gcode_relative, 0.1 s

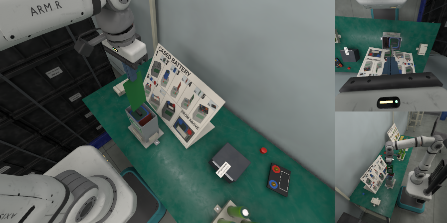R 394 96 1192, 0 0 -100, -8 100 0, 1. Base. Camera 228 -207 1537, 37 35 -86, 69 -73 0

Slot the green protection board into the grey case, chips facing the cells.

G91 G1 X-1.7 Y-10.1 Z-10.0 A0.4 B0.4 C-2.3 S0.3
